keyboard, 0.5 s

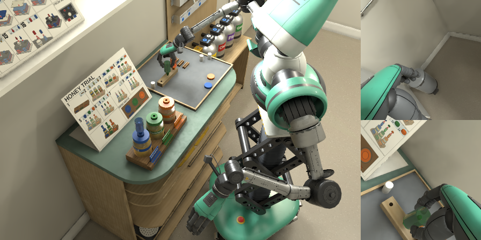R -77 1180 1450, -1 100 0, -98 -1 18, 28, tips 15 24 124, 25 67 126, 7 67 125, -10 40 58, -21 40 52. L 71 1113 550, 1 100 -1, 79 0 61, 96, tips 15 12 123, 21 -106 124, 4 -106 125, -12 -107 122, -28 -104 102. Base. Camera 2083, 0 74 67, 100 1 0

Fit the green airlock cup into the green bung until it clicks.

R> a7 r65 s63 q4 x15 thumb 1 3 -1 index 0 -1 0 middle -1 -1 -1 ring 0 1 -1
